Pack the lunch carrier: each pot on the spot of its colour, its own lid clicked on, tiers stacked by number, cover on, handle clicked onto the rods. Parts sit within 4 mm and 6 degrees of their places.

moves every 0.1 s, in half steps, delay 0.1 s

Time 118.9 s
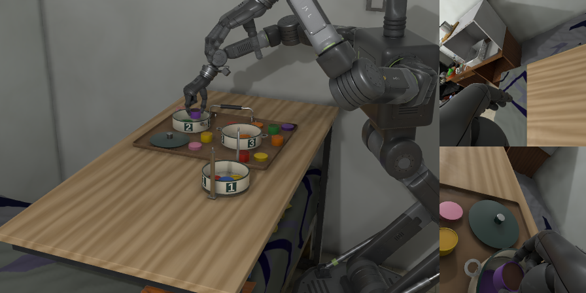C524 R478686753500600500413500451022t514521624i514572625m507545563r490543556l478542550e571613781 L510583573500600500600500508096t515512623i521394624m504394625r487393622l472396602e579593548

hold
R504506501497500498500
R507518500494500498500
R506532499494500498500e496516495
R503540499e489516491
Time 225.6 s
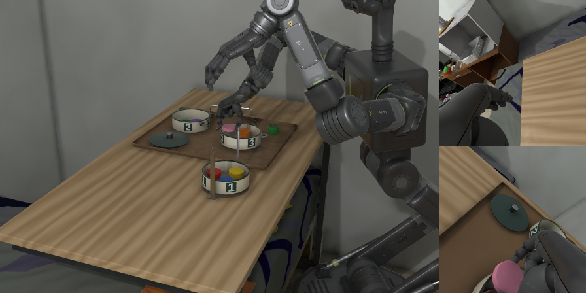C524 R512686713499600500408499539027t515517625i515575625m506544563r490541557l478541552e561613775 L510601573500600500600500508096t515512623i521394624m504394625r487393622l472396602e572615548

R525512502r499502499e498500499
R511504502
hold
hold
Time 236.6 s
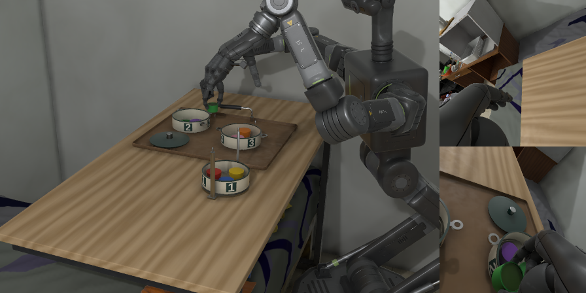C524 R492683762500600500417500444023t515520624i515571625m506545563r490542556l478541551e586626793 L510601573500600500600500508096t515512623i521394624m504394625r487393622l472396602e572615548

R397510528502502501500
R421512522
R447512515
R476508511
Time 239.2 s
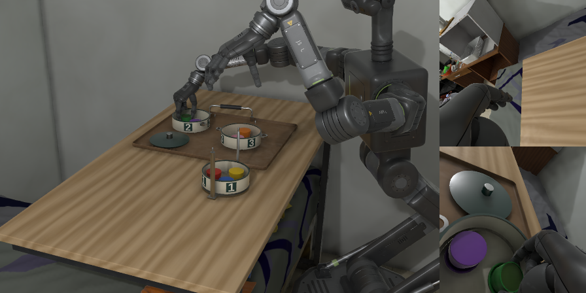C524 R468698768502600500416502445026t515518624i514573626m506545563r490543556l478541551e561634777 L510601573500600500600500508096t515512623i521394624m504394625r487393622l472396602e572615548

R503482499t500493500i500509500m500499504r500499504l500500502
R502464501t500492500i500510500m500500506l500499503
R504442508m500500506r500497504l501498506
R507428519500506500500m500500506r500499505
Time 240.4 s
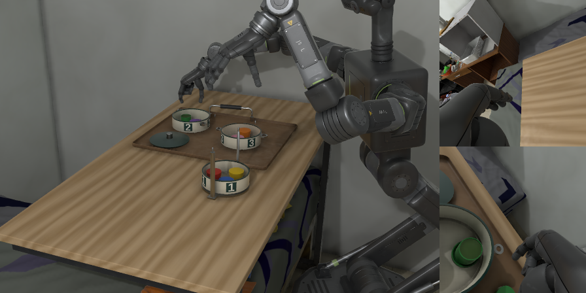C524 R472687787501600500400501494040t515509624i514584626m506544574r490540566l479539559e573624786 L510601573500600500600500508096t515512623i521394624m504394625r487393622l472396602e572615548

R509510533502532501500
R509514526500516500500
R506510513
R504502505
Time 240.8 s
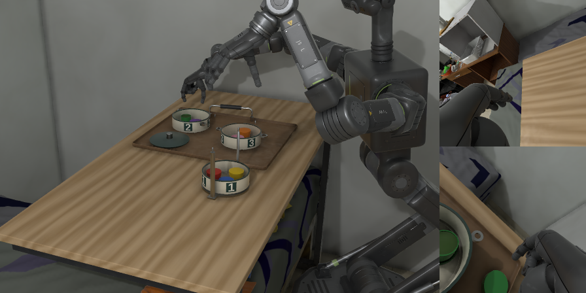C524 R474690796500600500403500523040t515509624i514584626m506544574r490540566l479539559e575624787 L510601573500600500600500508096t515512623i521394624m504394625r487393622l472396602e572615548

hold
hold
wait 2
R502494497
hold
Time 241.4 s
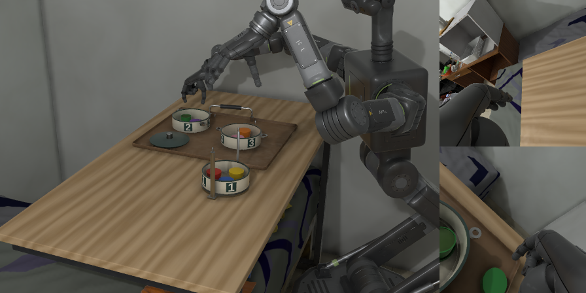C524 R475691797500600500403500523040t515509624i514584626m506544574r490540566l479539559e575624787 L510601573500600500600500508096t515512623i521394624m504394625r487393622l472396602e572615548

hold
hold
R503510499
R504522498
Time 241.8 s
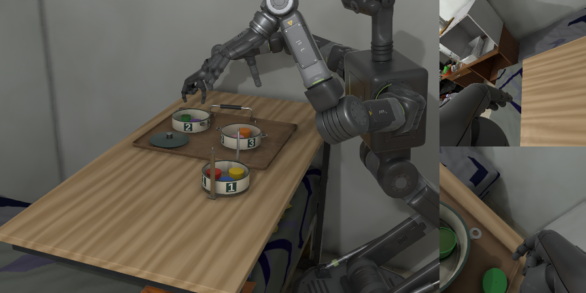C524 R475690797500600500403500523040t515509624i514584626m506544574r490540566l479539559e575624787 L510601573500600500600500508096t515512623i521394624m504394625r487393622l472396602e572615548

R504538498e492506494
R501544498
R503542499
R501532498
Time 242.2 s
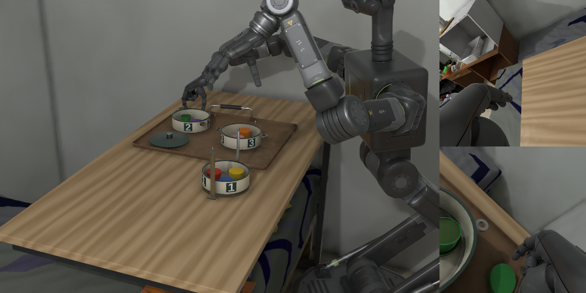C524 R475699797500600500403500523040t515509624i514584626m506544574r490540566l479539559e574626787 L510601573500600500600500508096t515512623i521394624m504394625r487393622l472396602e573615548

R501516498
hold
Ri501500500
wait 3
R503498499500498500500t500502500i500498500
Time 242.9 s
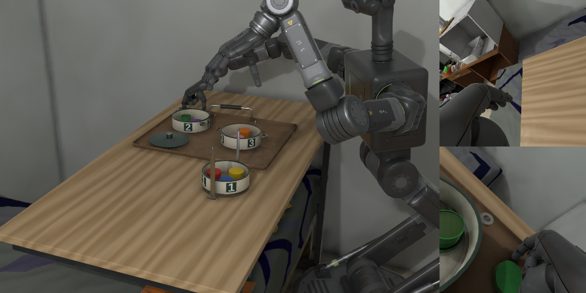C524 R475702797500600500403500523040t515509624i515584625m506544574r490540566l479539559e573628786 L510601573500600500600500508096t515512623i521394624m504394625r487393622l472396602e573615548

Rt500508500i500492500
Rt500511500i500488500
Rt500511500i500488500
Rt500510500
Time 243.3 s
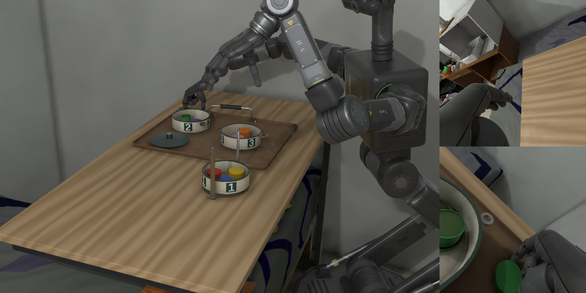C524 R475702797500600500402500522029t515516625i515577626m506544574r490540566l479539559e573628786 L510601573500600500600500508096t515512623i521394624m504394625r487393622l472396602e573615548

Rt501503499i501494499r500500499
Rt501509498i501488497m500500497r500500497l500500498
Rt501515497i502482496l501500497
R502494497t501516497i502484497m500500497r500500497
R500480493t501519497i502483497m500500497r500500497l501501498
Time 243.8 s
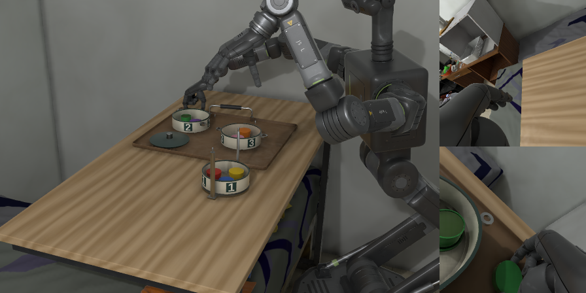C524 R475702797500600500402500522028t515516624i515575625m506544572r490540564l478540558e573628786 L510601573500600500600500508096t515512623i521394624m504394625r487393622l472396602e573615548

R499462487500498500500m500500497r500500497l500500498
R495446475500482500500t501518497m500500497r500500497l500500498
R492440458500462500500
R487440443500446500500m500500497r500501497l500501498
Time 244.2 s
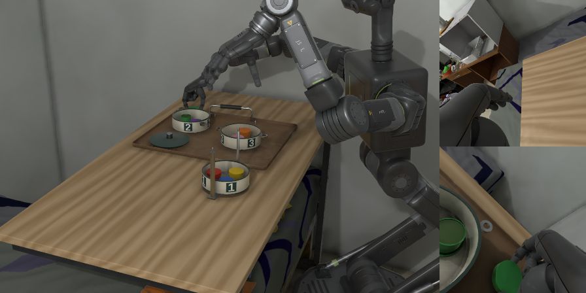C524 R474696794500600500402500518027t515517624i515575625m507544568r490540560l479540555e574626787 L510601573500600500600500508096t515512623i521394624m504394625r487393622l472396602e573615548

R485444432500438500500
R482456426500434500500m500500497l500501498
R482474426500434500500r499501498l500501498e460502471
R487492433500434500500
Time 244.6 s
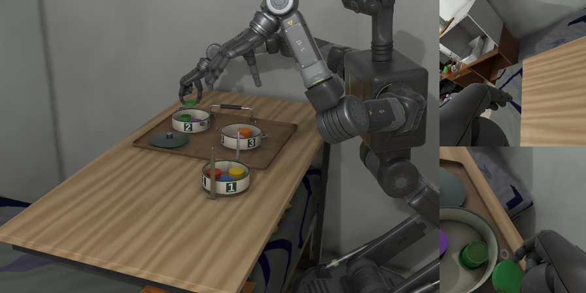C524 R471686782500600500402500478027t515517624i515575625m507544565r490541558l479541552e571626785 L510601573500600500600500508096t515512623i521394624m504394625r487393622l472396602e573615548

R489502445499440502500m500501499r500501499
R492512458499458502500
R494516469500480500500
R499510483500494500500
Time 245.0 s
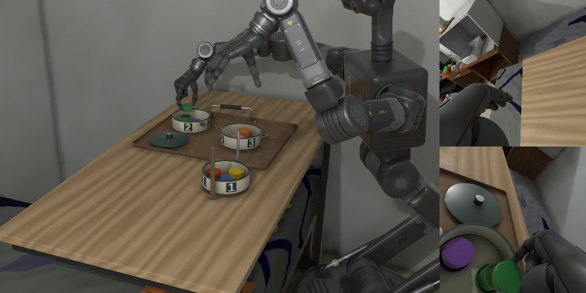C524 R468686770500600500418500442027t515517624i515575625m507545563r490542556l478542551e563629778 L510601573500600500600500508096t515512623i521394624m504394625r487393622l472396602e573615548

hold
hold
hold
hold
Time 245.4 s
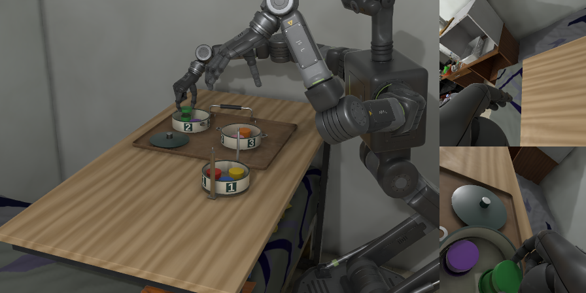C524 R468688768500600500420500440028t515517624i515575625m507545563r490542556l478542551e562630777 L510601573500600500600500508096t515512623i521394624m504394625r487393622l472396602e573615548

hold
hold
hold
R502498501
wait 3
R501510498502500501500
R503522499502500504500
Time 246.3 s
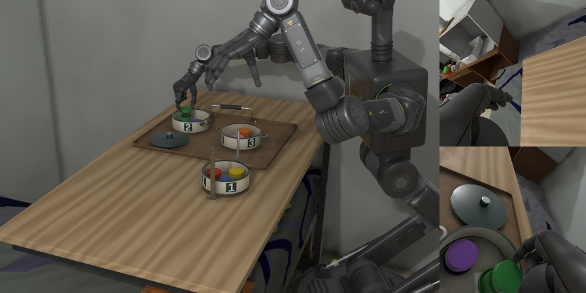C524 R468688769500600500420500440028t515517624i515575625m507545563r490542556l478542551e562630777 L510601573500600500600500508096t515512623i521394624m504394625r487393622l472396602e573615548

R504528498
R503526499
R501522498
R503520499
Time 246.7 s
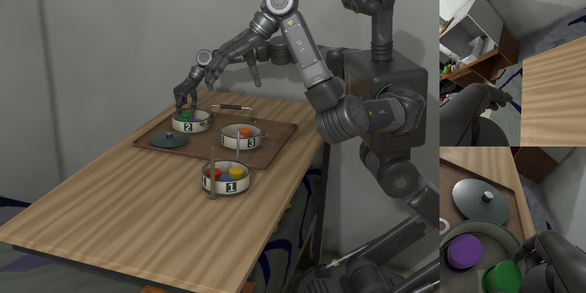C524 R468694769499600500420499440028t515517624i515575625m507545563r490542556l478542551e562632778 L510601573500600500600500508096t515512623i521394624m504394625r487393622l472396602e573615548

R503510499
hold
hold
hold
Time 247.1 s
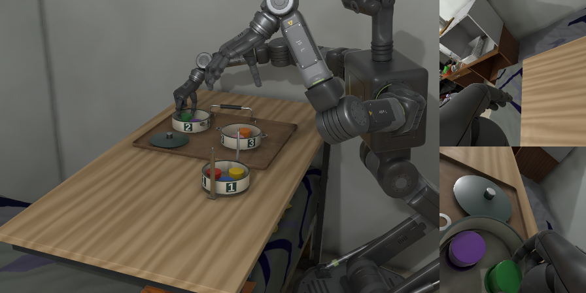C524 R468696769498600500420499440027t515517624i515575625m507545563r490542556l478542551e562634777 L510601573500600500600500508096t515512623i521394624m504394625r487393622l472396602e573615548

R503498499t501513498i502486498r500501500
R503496499t500504500i500495500
R503496499t500499500i500501500r500499500
R503494499t500499500i500501500r500499500
R503488499t500498500i500502500
R503478499t500498500i500502500
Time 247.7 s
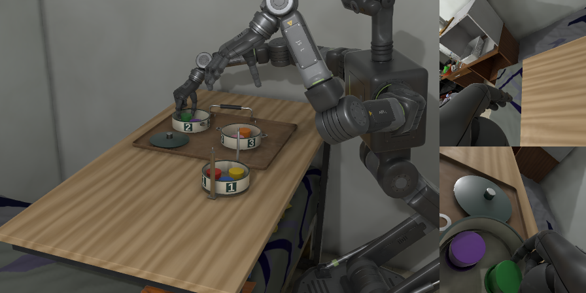C524 R468696769499600500420499440030t515515624i515577626m507545563r491542556l478542551e562633777 L510601573500600500600500508096t515512623i521394624m504394625r487393622l472396602e573615548

R501472498t500496500i500504500m500500502r500500501l500499501
R501472498t500498500m500499505r500498503
R501482498m500500506r500499506l501498505
Rm500500506r500499504l501499504
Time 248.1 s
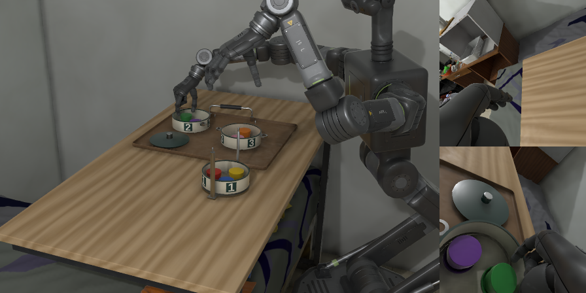C524 R468692769498600500420499440035t515512625i515580626m507544565r491541557l478541552e562632778 L510601573500600500600500508096t515512623i521394624m504394625r487393622l472396602e573615548

Rm500500505r500500503
Rm500499504r500500502l500500502
Rm500499503
Rt500506500i500494500r499500504l500499504
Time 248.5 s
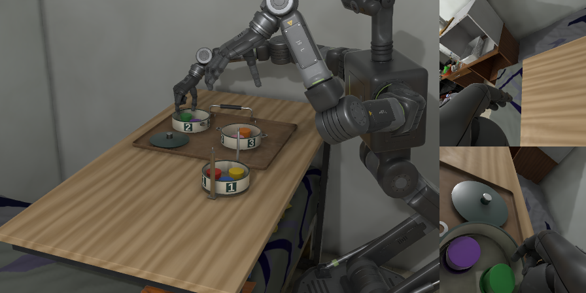C524 R468691769499600500420499440035t515512625i515581626m506544573r491540562l479540556e562631778 L510601573500600500600500508096t515512623i521394624m504394625r487393622l472396602e573615548

R504500498t500511500i500489500
Rt500512500i500488500
R503500499t500511500i500487500
R501500498t500510500i501486500
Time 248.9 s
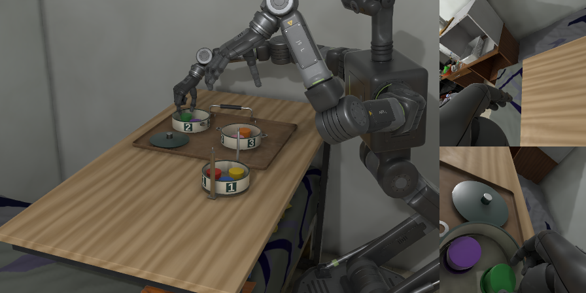C524 R468691769499600500420499440020t515522625i515571626m507543574r490540566l479539560e562632778 L510601573500600500600500508096t515512623i521394624m504394625r487393622l472396602e573615548

Rt500511500i501493500
Rt500505500i500497499
Rt501505498i501492498m500500499r500500499l500501499
R503498499t500502500i500497500m499500500r501500500
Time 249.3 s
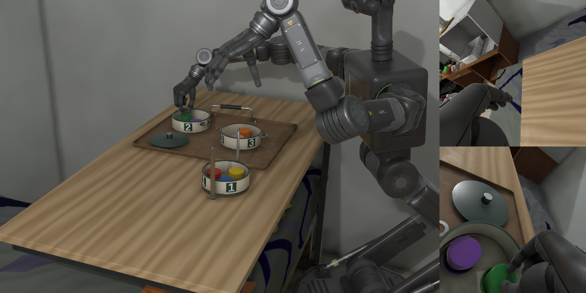C524 R468692768499600500420499440003t515533625i516560626m507543574r490540566l478539560e562632778 L510601573500600500600500508096t515512623i521394624m504394625r487393622l472396602e573615548

Rt500503499i500498499
R503502499t501509497i501494497m500500498r500501498l501500499
R503508499t500499500i500501500m501500500r499500500l501500501
R501512498t500504499i500496499m500500499r500500499l501500500
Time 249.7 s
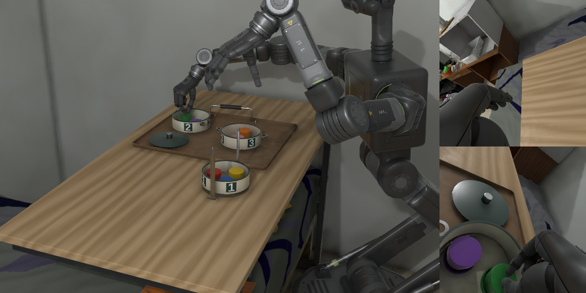C524 R468692769499600500420499440000t515538623i517553624m506543574r490540566l479540559e562632778 L510601573500600500600500508096t515512623i521394624m504394625r487393622l472396602e573615548

R501514498t501509497i502491497m500500497r500500497l500500497
R503520499t501513495i502487495l500500497
R503526499t501512496m500500497r500500497e493506496
R501530498m500500497r500500497l501501498
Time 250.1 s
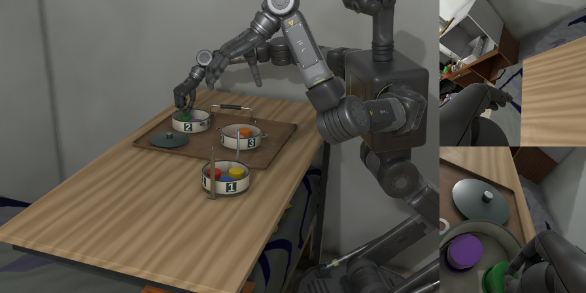C524 R468693769498600500420498440000t515540622i517551623m506543571r490540563l479540557e562633778 L511601573500600500600500508096t515512623i521394624m504394625r487393622l472396602e572615548

Rm500500497l501501498
Rm500500497r500500497l500501498
R502528501t501511496i502491496m500500497r500501497l500500498
Rt501510497m500500497l500500498
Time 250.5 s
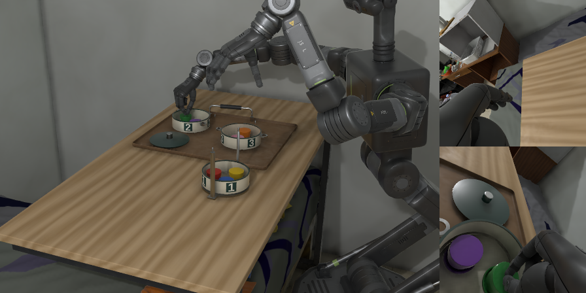C524 R468693768498600500420498441000t515540622i517550623m506544567r490540560l479541554e561632777 L511601572500600500600500508096t515512623i521394624m504394625r487393622l472396602e572615548

Rm500500497r500501498l500501498
R503530499m500501498
R503532499r499501499l500501499
Ri501492497m500501499
Rr500501499l500500499
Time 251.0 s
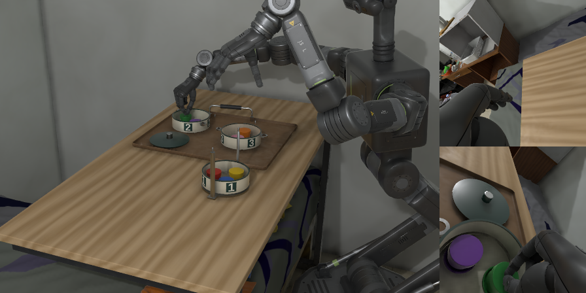C524 R468693768498600500420498441000t515540622i518550623m506545563r490542557l478542552e561632777 L511601572500600500600500508096t515512623i521394624m504394625r487393622l472396602e572615548

R500534500t501509497r500501499
Ri501493497
Rt501508498i500495498
Rt501507498
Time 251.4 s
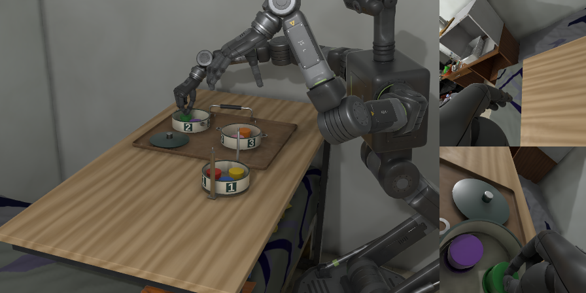C524 R468693768498600500420498441000t515540622i518550623m506545563r490543556l478542551e561633777 L511601572500600500600500508096t515512623i521394624m504394625r487393622l472396602e572615548

R500520500t501505499i500498499m500500501r500500501l500500501
R500500500t500495501i499508501m500500502r500499504l500500503
R500482500t500483502i498520502m500500506r500498508l501498506
R503466499t500480502i498522502m500499506r500499506l501498506
R504456501t500484501i499516501r500500503
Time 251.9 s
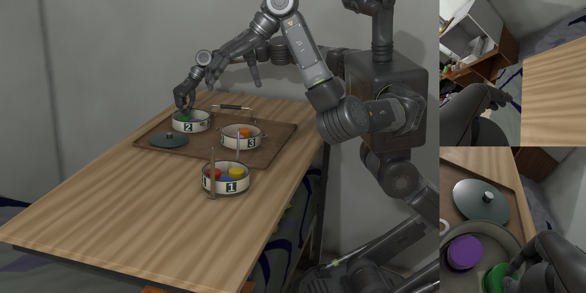C524 R468693768499600501420500440000t515538623i517554624m506545564r490542559l478541553e561632777 L510601573500600500600500508096t515512623i521394624m504394625r487393622l472396602e572615548

R506454499t500493500m500500502r500500502l500499503
R504466498m500499505r500500502l500500502
hold
R501496498m500500503r500499501
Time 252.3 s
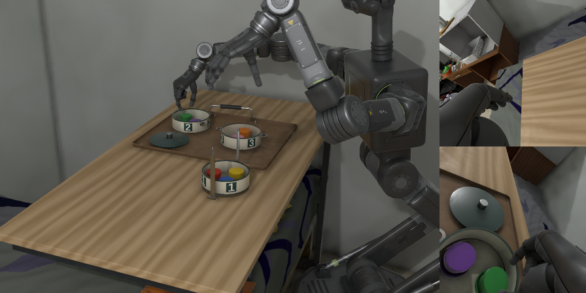C524 R468685769498600500420499440025t515519624i515574626m506544571r490541565l478539559e563629778 L510600573500600500600500508096t515512623i521394624m504394625r487393622l472396602e573615548

Rr500499501l501500500
hold
hold
Rt500497501i500504501m500500505r500500501
Rt500487502i501515502m499505523r500498512l501498505
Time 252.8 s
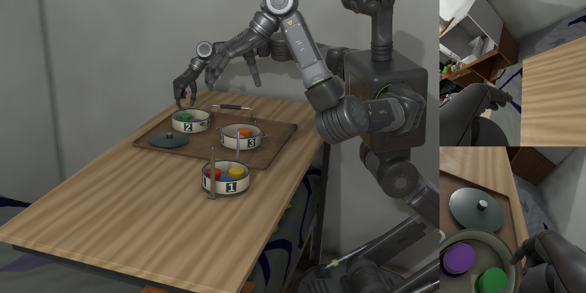C524 R468685768499600500420499440025t515519624i515575626m506544574r490540566l479539559e563629778 L510601573500600500600500508096t515512623i521394624m504394625r487393622l472396602e572615548

Rt500477500i504521500m498528543r498512541l500499525
Rt500475498i505524497m496551542r497546553l497523545
Rt500482497i504516497m498553525r497564538l491558538
Rm501529506r499551512l492557517
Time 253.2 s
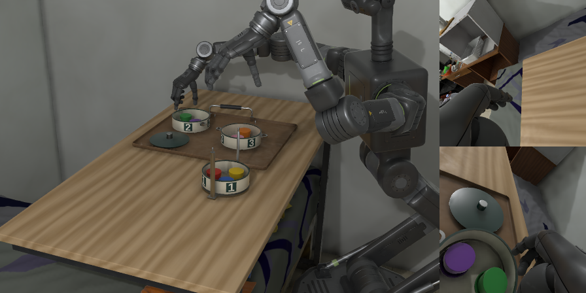C524 R468685769499600500420499440060t515501626i518593627m503559611r489543597l480536578e563629778 L510601573500600500600500508096t515512623i521394624m504394625r487393622l472396602e573615548

Rm501516499r501521499l497536497
Rm501507499r501509498l500516493
Rt500502501i500494501m500497500r500499499l501490503
R513496502498498503500t500508501i500489501m500487500r500492500l500496502
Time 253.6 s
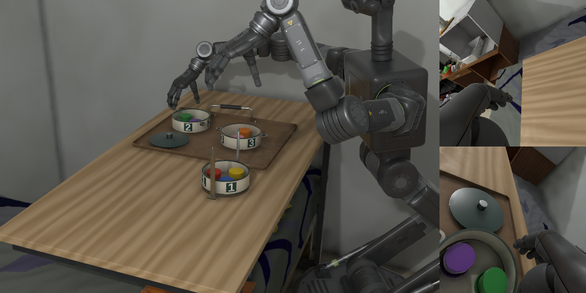C524 R468685769499600500420499440096t515488623i521606624m504605625r488603622l472600605e563629778 L510601573500600500600500508096t515512623i521394624m504394625r487393622l472396602e573615548

R529496503493496510500t500512501i500486500m500488500r500488500l500496502
R557496509484492521500t500513501i500488500m500488500r500488500l500497501e572512558
R577496511473486530500i500488500m500488500r500488500l500490502e600518567
R588496516467484535500i500487500m500488500r500488500l500485502
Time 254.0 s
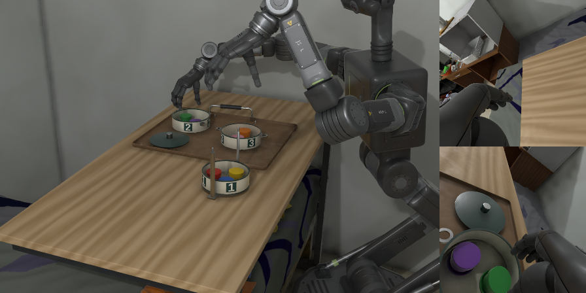C524 R473684769492600495422491438075t515500626i521590625m504591625r488592622l472593608e570630785 L510601573500600500600500508096t515512623i521394624m504394625r487393622l472396602e573615548

R582498514468486534500t500503498i500488500m500488500r500488500l500486501
R563504511477490523500t500508499i500488500m500488500r500488500l500488500
R538508504487494513500t500510500i500488500m500488500r500488500l500489500
R517506499t500512500i500495500m500495500r500489500l500496500
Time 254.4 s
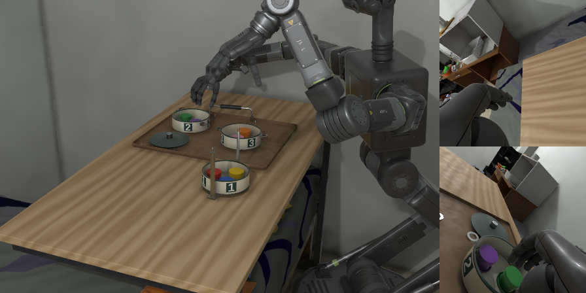C524 R486684771474593476432464436055t515506625i521576625m504577625r488578622l472577610e590634795 L510600573500600500600500508096t515512623i521394624m504394625r487393622l472396602e573615548

R507502500t500512500i500495500m500495500r500495500l501496500
R503498499500500500500t500512500r500497500
R503498499t500501500i500498500m500499500
Rt500506499i500496499m500497499
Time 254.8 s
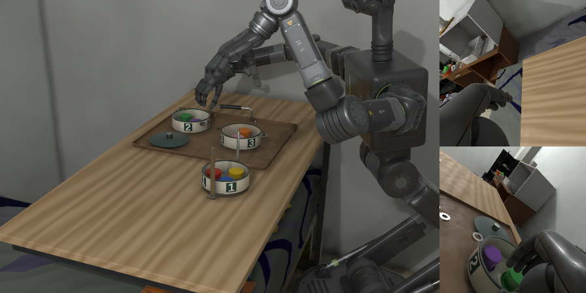C524 R489686771471591472434460436029t515522625i520566625m504567625r488567622l473568610e592634795 L510601573500600500600500508096t515512623i521394624m504394625r487393622l472396602e572615548

Rt500505500i501500500m500499500
Rt500506499i500498500m500499500
Rt501510498i500496499m500497500
Rt500501500i500501500m500499500
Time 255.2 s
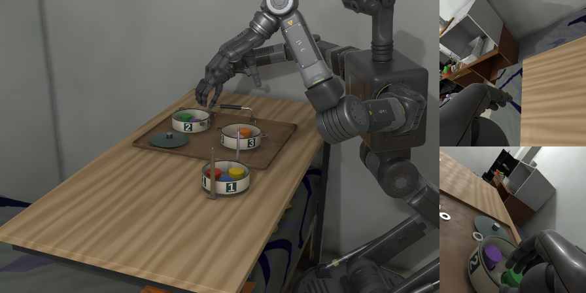C524 R489686771471591472434460436022t515528624i521564625m504565625r488566622l473567610e592634795 L510601573500600500600500508096t515512623i521394624m504394625r487393622l472396602e572615548

Rm500501500
hold
hold
R502510497
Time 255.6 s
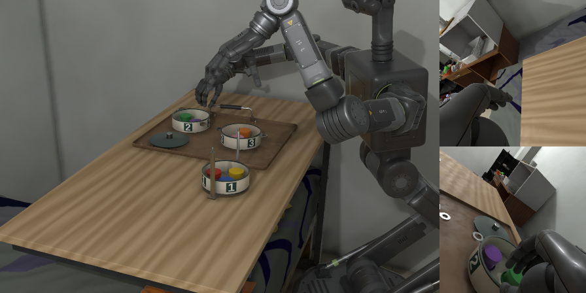C524 R489686771471591472434460436020t515529624i521565625m504565625r488566622l473567610e592634795 L510601573500600500600500508096t515512623i521394624m504394625r487393622l472396602e572615548

R502524497
R501540498500502500500
R501548498
R503544499
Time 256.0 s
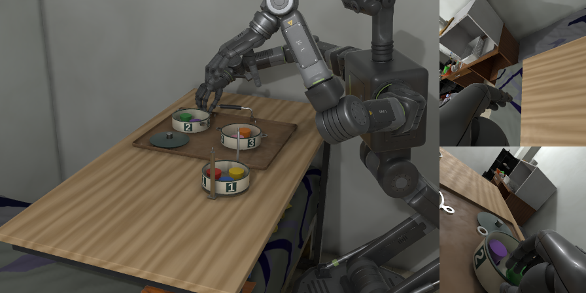C524 R489692771471592472434460437021t515529624i521565625m504565625r488566622l473567610e591636795 L510601573500600500600500508096t515512623i521394624m504394625r487393622l472396602e573615548

R503534499e498522496
R501516498
hold
R501496498
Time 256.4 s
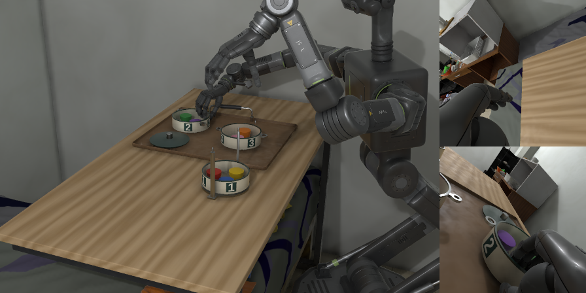C524 R489698771471591472434460437021t515529624i521565625m504565625r488566622l473567610e590639794 L510601573500600500600500508096t515512623i521394624m504394625r487393622l472396602e572615548

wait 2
Rt500504500i500496500m500495500r500495500l500495500
hold
Rt500504500i500495500m500495500r500495500l500499500
Rt500504500i500495500m500495500r500495500
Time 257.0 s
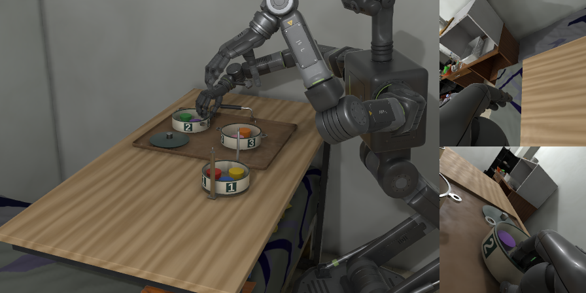C524 R489698771471591472434460437015t515532624i521562625m504562625r488562622l473565610e590639794 L510601573500600500600500508096t515512623i521394624m504394625r487393622l472396602e572615548

Ri500495500m500495500r500495500
Rt500504500i500495500m500495500r500495500
Rt500504500i500495500m500495500r500495500
Rt500504500i500500499m500495500r500495500
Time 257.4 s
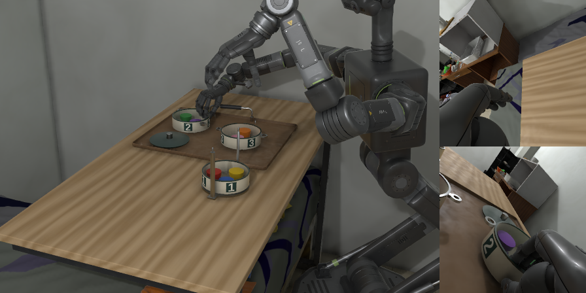C524 R489698771471591472434460437005t515536624i521557626m504556625r488556622l473566610e590639794 L510601573500600500600500508096t515512623i521394624m504394625r487393622l472396602e572615548

Rt500502500i500497499m500500499r500499499l500499500
Rt500508497i500494498m500499499r500498499
Rt501514494i499491497m500498498r500497499l500498499
Rt501511496i499492498r500498499
Rr500497499l500499500
